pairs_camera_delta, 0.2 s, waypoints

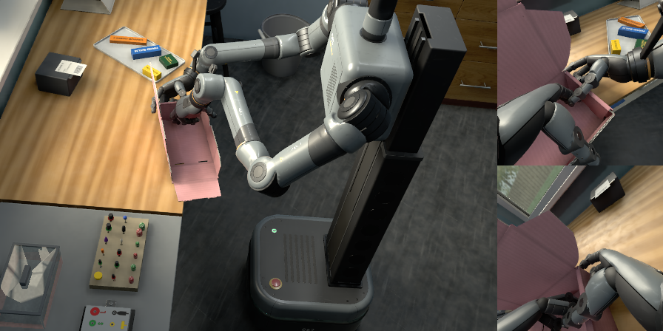R -256 -179 1852, -4 88 -46, -97 8 24, 58, tips 16 -6 123, 28 93 125, 6 44 75, -13 40 67. L -170 -157 1854, 23 40 89, 97 -7 -22, 96, tips 17 13 122, 29 -104 124, 6 -107 125, -12 -32 89. Base. Camera 2095, 11 -66 -74

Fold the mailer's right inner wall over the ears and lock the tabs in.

R: position x=+0 y=+4 z=+4 rotation rx=-0.3 ry=-0.3 rz=+0.4 grip=-17 thumb thumb_x=-4 thumb_y=+7 thumb_z=+0 index index_x=+0 index_y=+0 index_z=+0 middle middle_x=+0 middle_y=+0 middle_z=+0 ring ring_x=+0 ring_y=+0 ring_z=+0 | L: position x=-6 y=+3 z=+0 rotation rx=-0.4 ry=+2.4 rz=+3.7 thumb thumb_x=+0 thumb_y=-1 thumb_z=+1 index index_x=+1 index_y=-7 index_z=-3 middle middle_x=+0 middle_y=+1 middle_z=+0 ring ring_x=+0 ring_y=+0 ring_z=+0 | base forward=+0 left=+0 turn_left=+0.0
